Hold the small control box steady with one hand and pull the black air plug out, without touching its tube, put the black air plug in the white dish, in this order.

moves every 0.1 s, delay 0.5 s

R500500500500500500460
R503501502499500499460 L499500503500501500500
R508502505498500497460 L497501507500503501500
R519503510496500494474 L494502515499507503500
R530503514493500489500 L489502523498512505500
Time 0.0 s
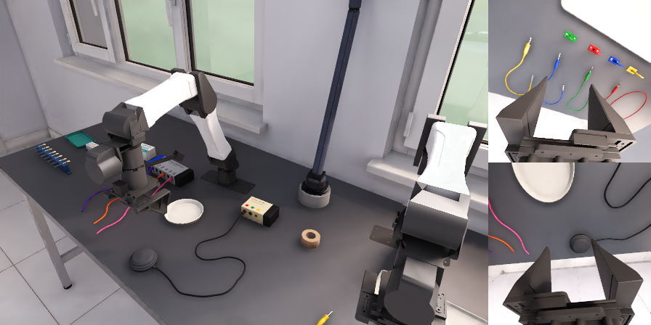C532 R441639420500600499585499448075 L568639342499600500585501448075

R543505519490501485500 L482504532498517508500
R554508523487501480500 L476505538497521510500
R561509526484501477500 L472507542497524512500
R565510526482501476500 L470507544496526513500
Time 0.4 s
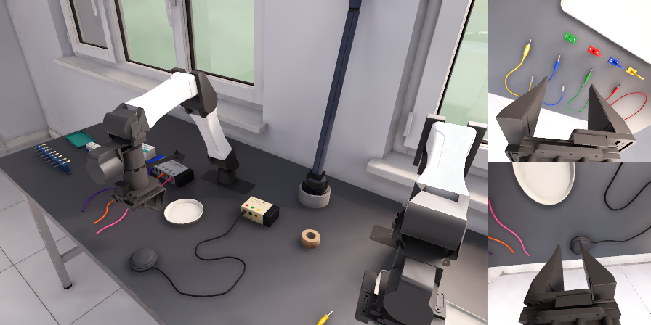C532 R442639421502600499584498446025 L567639343499600500585501447075

R566509524481501475500 L469507545496527513500
R567507522480501475500 L469507546496527513500
R563506520481501476500 L469506547496526514500
R558505518482501477500 L470506547497526514500
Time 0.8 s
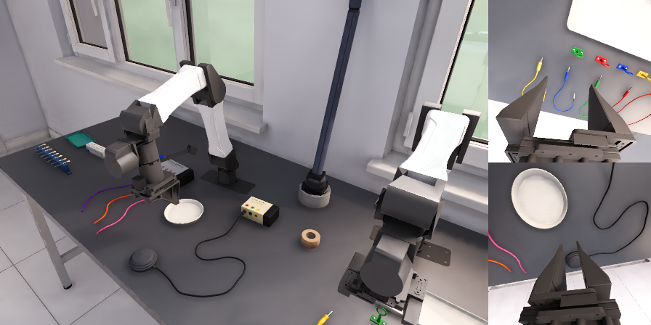C532 R455641430515599494584484447025 L564640354495600500576504435075

R548504514484500480500 L470505548497526514500
R537502508487500484500 L469505547497526514500
R525500502489500489500 L469506548497526513500
L469506549497526513500
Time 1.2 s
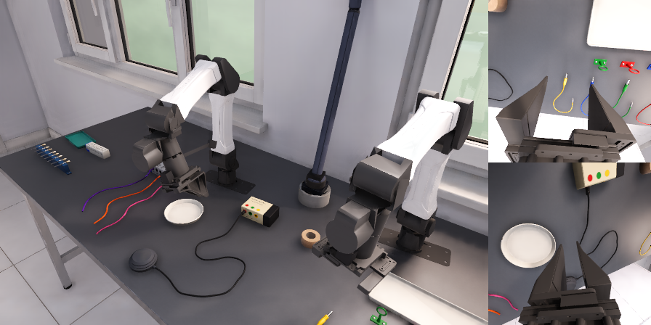C532 R474645441536591481576460449025 L557643370486599501556509418075

L469506549497526513500
L469505549497526514500
L468505549497526514500
L467505549497526514500
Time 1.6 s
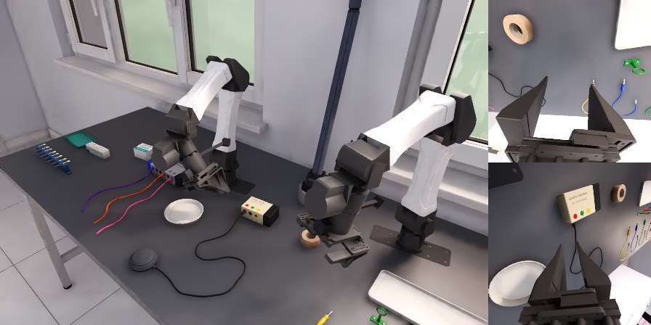C532 R488647447551581471566441454025 L550644385476597504532512406075

L467505549498526514500
L467505549498526514500
L468505550498526514500
L468504551498526514500
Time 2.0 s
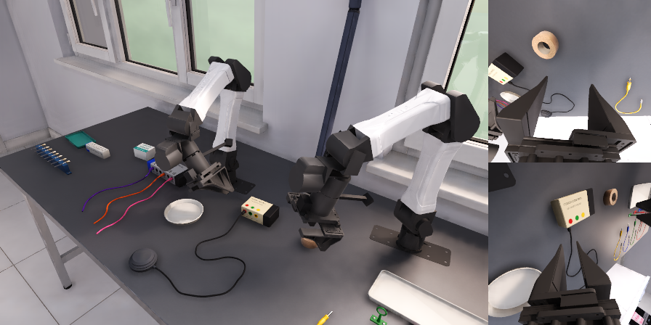C532 R490647447554577467564437457025 L543647401469594510505512401075

L469503549498525513500
L470502545498523512500
L474501537499519511500
L478500528499515509500
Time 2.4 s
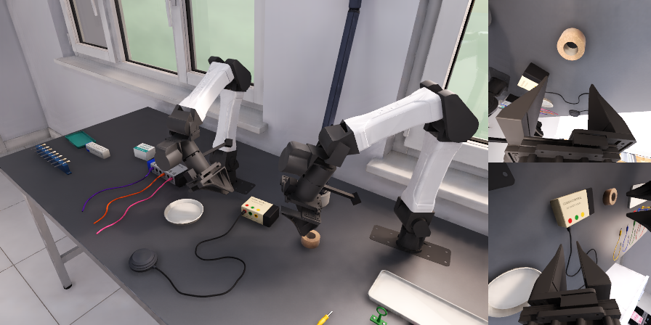C532 R490647447554577467564437457025 L535649416462591517478509403075

L484499518500511507500
L489499511
hold
hold
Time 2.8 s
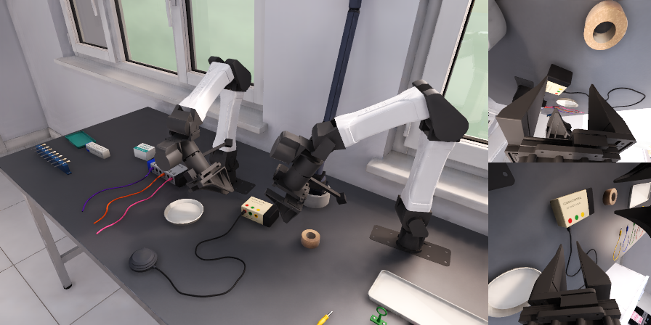C532 R490647447554577467564437457025 L529650431459588525455504411075

hold
L497499502
hold
L494500503500503503500
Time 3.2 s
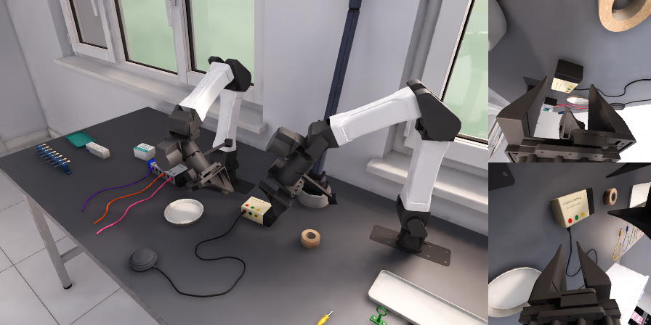C532 R490647447554577467564437457025 L525651436457586528446501416075

L490502505500507506500
L487505507500509507500
L486510508499511508500
L486512509499510507500
L487512509500507505500
L486513508
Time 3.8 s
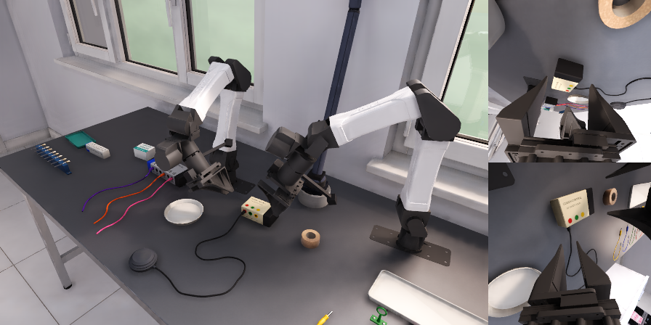C532 R490647447554577467564437457025 L524651437456585529445500416075

L485513508501502504500
L485516509501501503500
L485518509
L487518508501501502500
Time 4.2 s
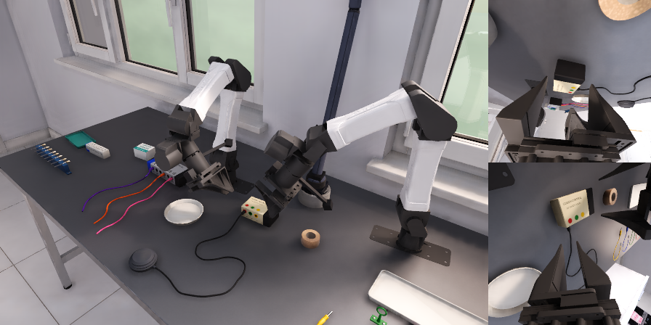C532 R490647447554577467564437457025 L522654438455584531439497421075

L490516506500500501500
L493511504500500500500
hold
hold
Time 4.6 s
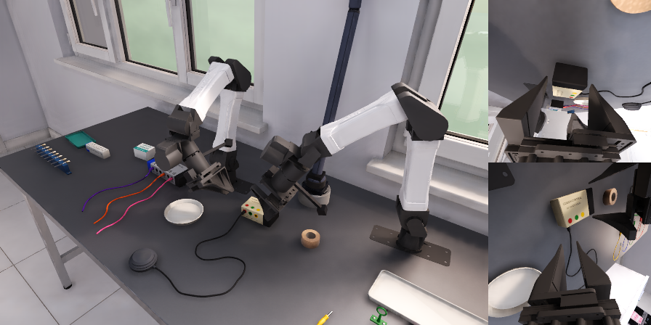C532 R490647447554577467564437457025 L519658440455583532437496422075

hold
L497499501501499501460
R503501497 L497499501501499501460
R505504495498499499500 L497499500501500501460
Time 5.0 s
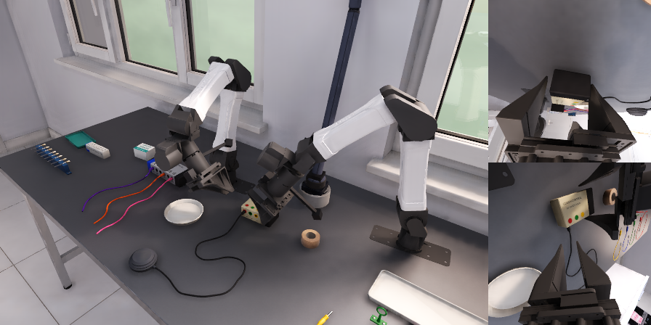C532 R490647447554577467564437457025 L517663442456583533437496423075

R508510493 L497499501501500501490
R511516490497499499500 L498500501500500501490
R512520486497499500500 L500502501500500500490
R512521483496499500500 L504504499499500498500
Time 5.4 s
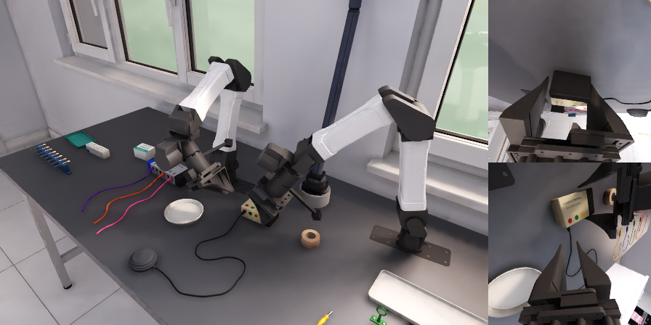C532 R490647447554577467564437457025 L517664442456584532437496423061

R509518482 L510510496498499495500
R506514484495500500500 L517515493497499492500
L521518492496499490500
R501504490 L523519491496499488500
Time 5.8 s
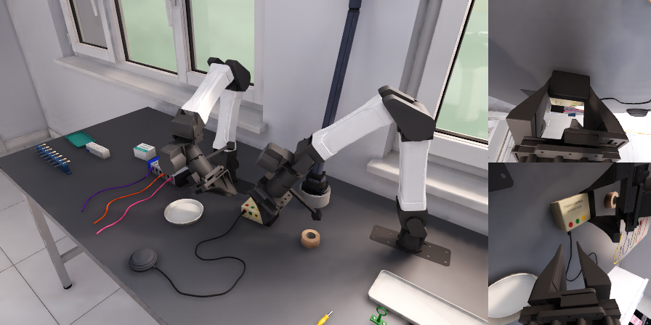C532 R493650447556577469565436459025 L517664442456583532437496423060

L524519491
hold
R501500497499501499500
hold
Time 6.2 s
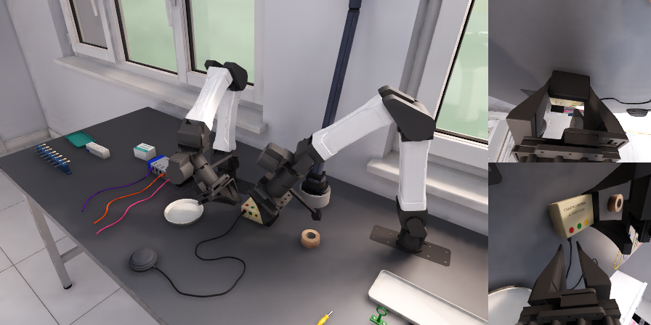C532 R496656444556577469566436461025 L517664442456584532437496423060

R502500497
R502501494498501500500
R502504491497502500500
R504509489
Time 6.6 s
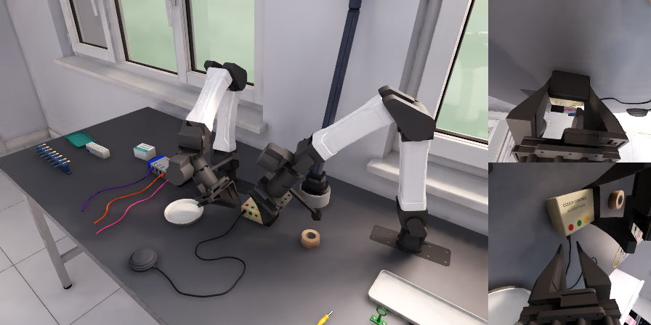C532 R496657442555576467566436462025 L518664441456584532437497422060

R506514488497502500500
R509515490498501500500
R510514492498500500500
R508510495
R506507498499500500500
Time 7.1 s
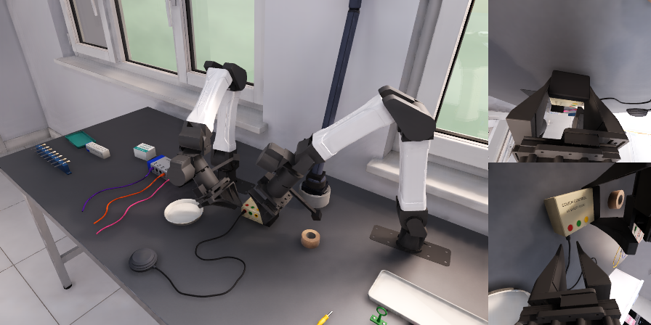C532 R496657442555576466566435462025 L518665441456584532437497422060

R504504499
R502502499
hold
hold
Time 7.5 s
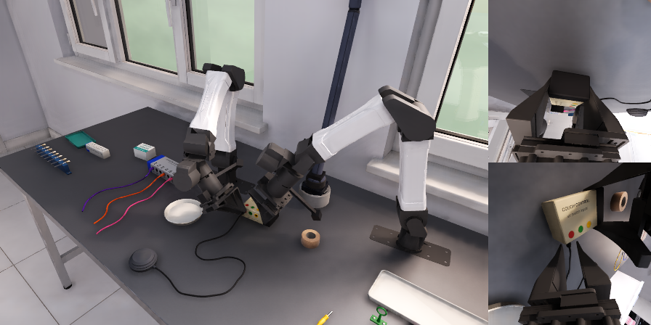C532 R500661441556576466566435463025 L518665441456584532437497422060

R499500499
hold
R499500499500501501475
R499500500
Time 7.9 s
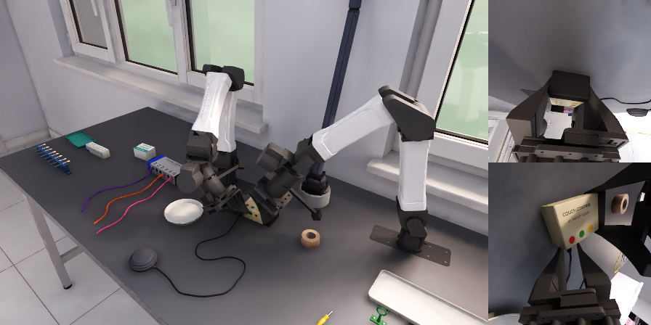C532 R501663441556576467566435463025 L518665441456584532437497422060

R498500500
R499499500
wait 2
R497498494497500501500 L526518495497501488500
R493496487494500503500 L528519497498502486500
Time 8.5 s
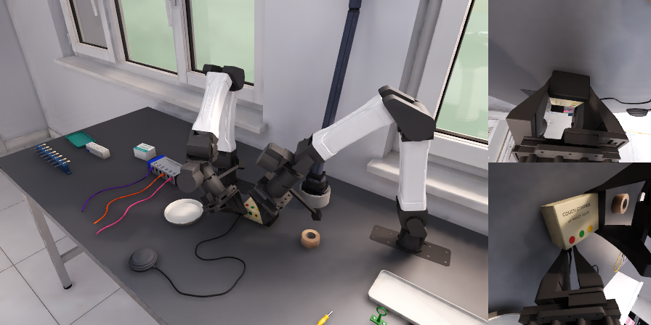C532 R501663441555576466567435463008 L518664441456584532437497422060

R490495480490501506500 L532520501499503485500
R486493473486501508500 L537521504500505483500
R484492467483501509500 L542521507501506482500
R482491461481501509500 L546521511502508480500
R480490455479499509500 L549521513503509479500
R479490450478497509500 L552521516505511477500
R479491447478494509500 L555521517
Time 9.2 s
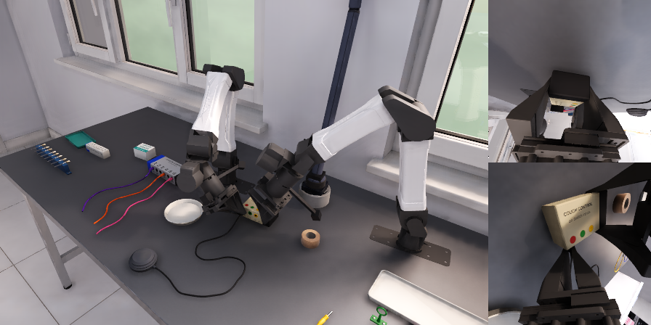C532 R500663440554577466567436463008 L518665442456584533437497423060

R479491445478492509500 L557521517506513476500
R481491446477493508500 L556521516506513476500
R489495466485493505500 L552520508504508477500
R496498485
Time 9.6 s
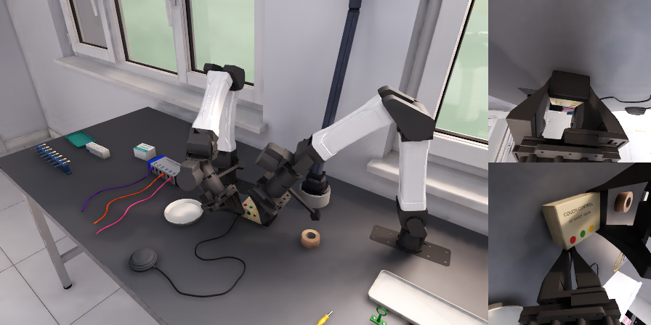C532 R499662440552578465570437465008 L517665442456584532437497422060

L549520504
hold
hold
R498494499498497501500 L546519503502502478500
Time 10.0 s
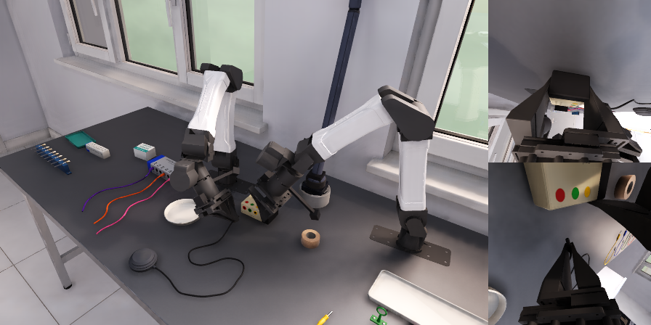C532 R494660428549576457575438477008 L519665445458583536432498427060

R495489501498495503500 L541516501502501480500
R490483506499491505500 L532513498501499484500
R485480512500488508500 L523509494500497488500
R479482519501484512500 L514506491499495492500
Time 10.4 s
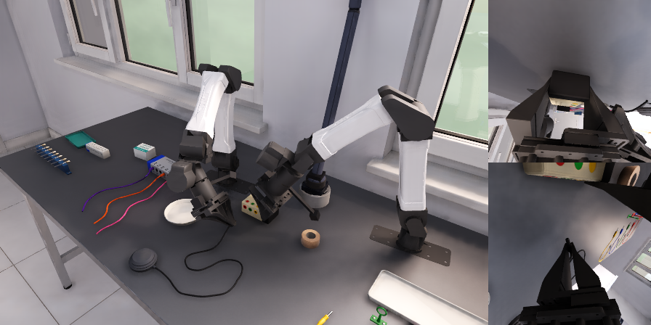C532 R493660425549575456577439483008 L519665445458583537431498427060

R474486526502480515500 L506503488498494495500
R471494530503478518500 L502501489498494497500
R469499532503476519500 L500501489497493498500
R468503532503475519500 L500501491
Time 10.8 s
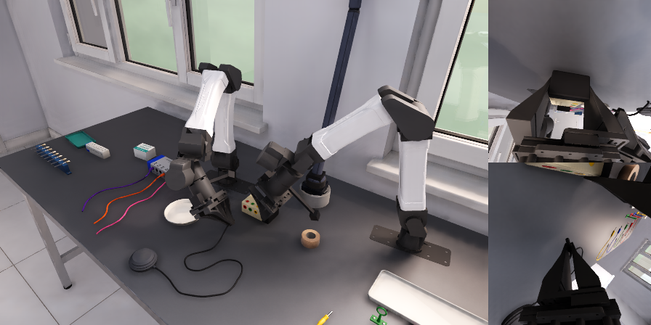C532 R491658424548575455579440486008 L518664445458583537431498427060

R466503531502475520500 L501501494498496499500
R465504529502474520500 L501501495
R465504528501474520500
R464504526501474520500
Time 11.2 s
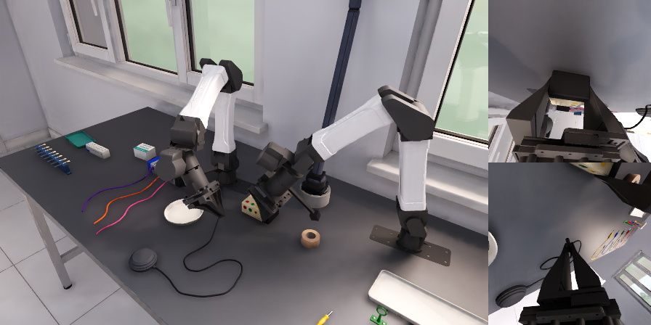C532 R484652426545579459587450498008 L517664444456582536433497426060

R463504526501474520500
R462504524500475520500
R462504524500475520500
R465507522500476519500
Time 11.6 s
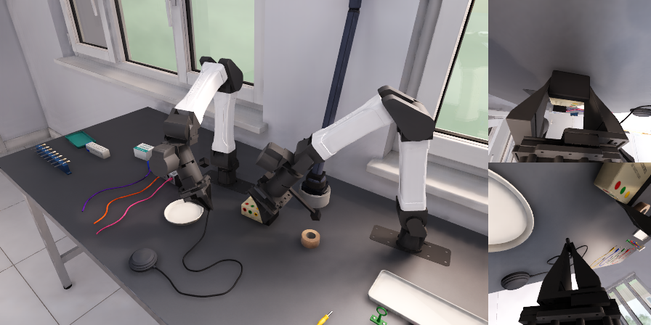C532 R475652433538587468592465516008 L517664442456583534435496424060

R469509520501477518500
R475510515501481515500
R479509509500485512500
hold
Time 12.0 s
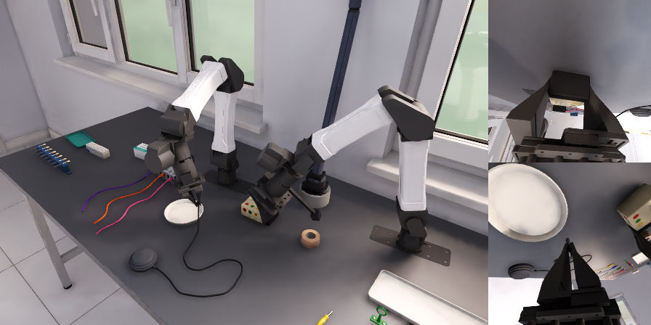C532 R466653439529592474592481535008 L517664442456583534435496424060

R489503500
hold
hold
hold
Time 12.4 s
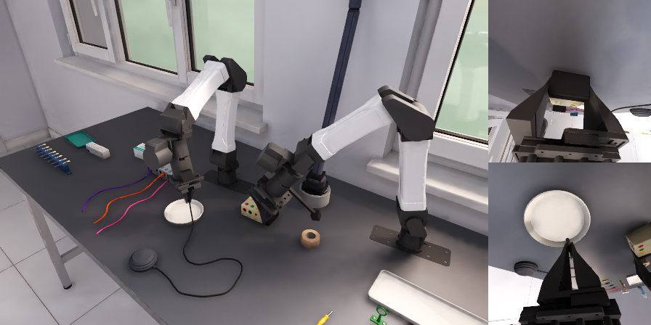C532 R458655446519596480585495552008 L517664442456583534435496424060

R494504497498498503500
R491509496497498503500
R489515496
R488520497
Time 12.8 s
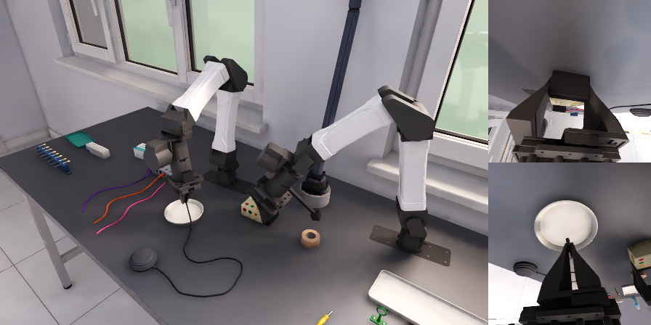C532 R455657447515597481581499558008 L517664442456583534435496424060

R490522498498499503500
R493520499498499502500
R496515499499499502500
R497511499500499501500
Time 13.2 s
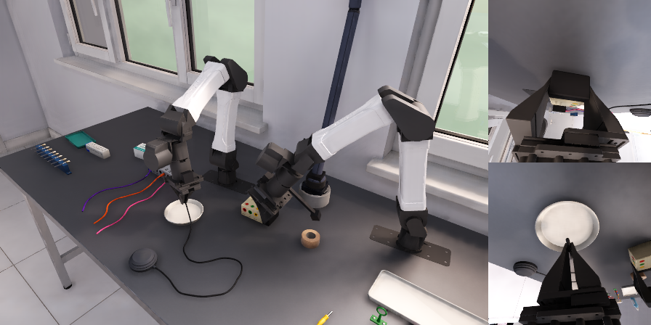C532 R454658447514597480581500559008 L517664442456583534435496424060

hold
hold
hold
hold
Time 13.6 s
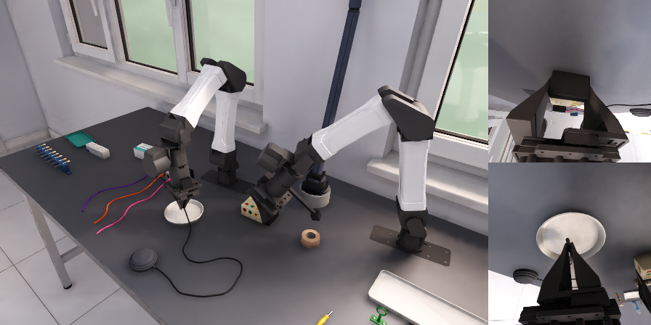C532 R453664448514597480581500559008 L517664442456583534435496424060

R498499499500500501526 L501501498499498499515
R498498499
hold
hold
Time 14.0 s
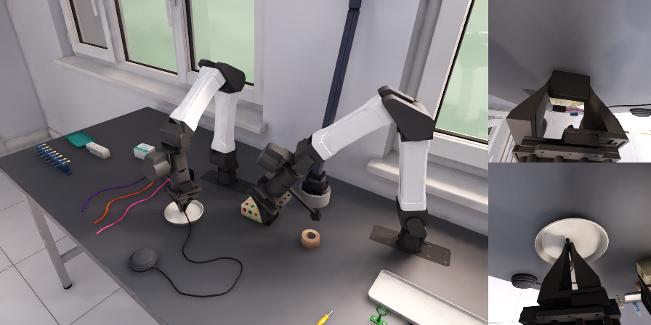C532 R453666448514597481580500559008 L517664442456583534435496424060

hold
hold
L502501498500499499500
hold
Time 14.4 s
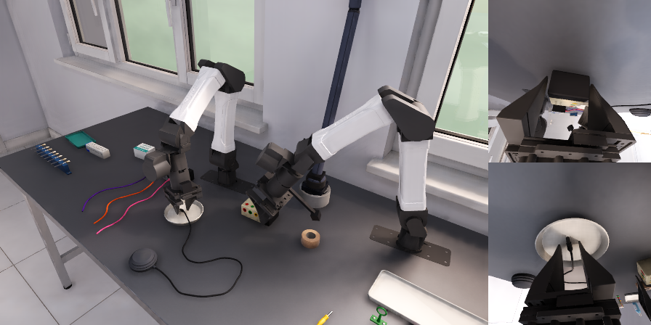C532 R452666448514597480580500559034 L517664442455583533436496424075

hold
R502495505502500499500 L507498497500500498500
R504489510504499498500 L512494495499500496500
R506478514505499497500 L520486491499500495500
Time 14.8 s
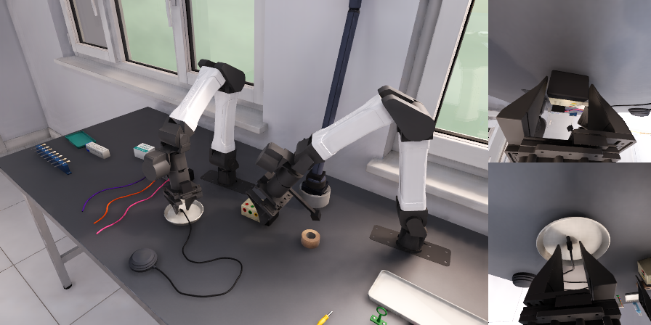C532 R452666447514597480580501559034 L517664442455583533436496423075

R506466518505498497500 L526477487499501494500
R502456520 L530467484499501495500
R498451520504498498500 L530461484499501496500
R495456516502499499500 L525462487500501499500
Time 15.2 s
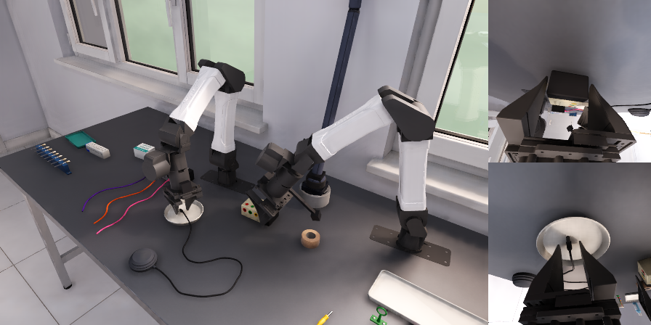C532 R452666447514597480580501559034 L517664442455583533436496423075

R494466511501499500500 L517469490500501500500
R497479508501499500500 L512481494
L507490497500501499500
hold
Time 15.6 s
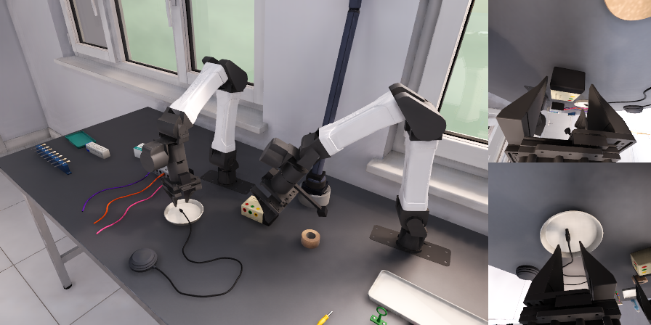C532 R452658449514597480581501559034 L521658438456584532437497422075

hold
hold
R500499501
hold
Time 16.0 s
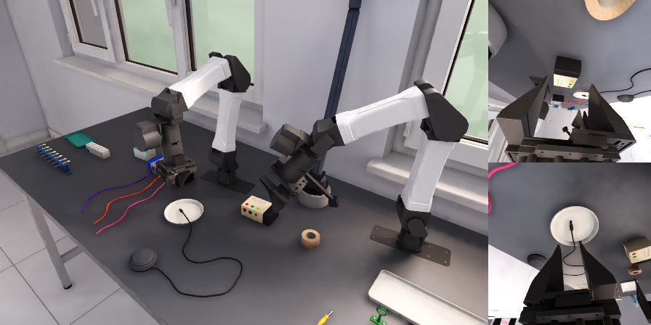C532 R449646451512597479581502559034 L525647435454583532438496422075

hold
hold
hold
hold
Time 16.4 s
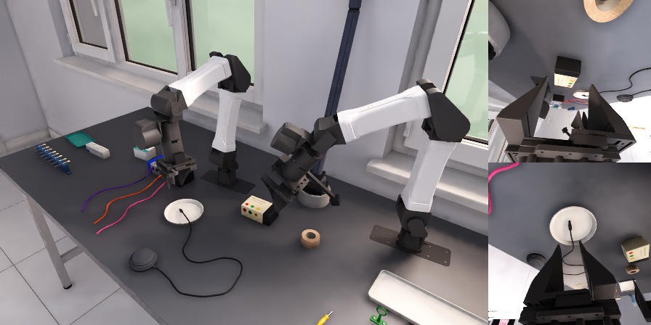C532 R449645452513597480581501559034 L526646435455584532437496422075

hold
hold
hold
hold
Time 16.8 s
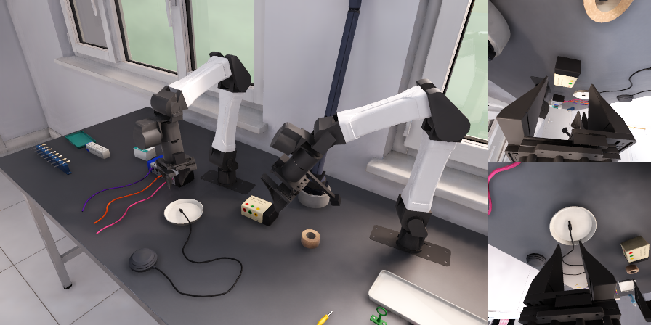C532 R449645452513597480581501559034 L526646435455584532437496422075

hold
hold
hold
hold
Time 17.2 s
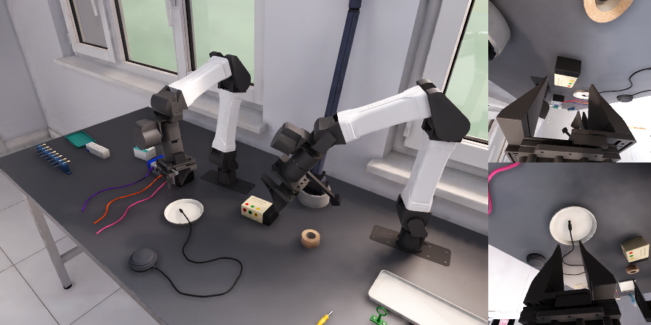C532 R449645452513597480581501559034 L526646435455584532437496422075

done
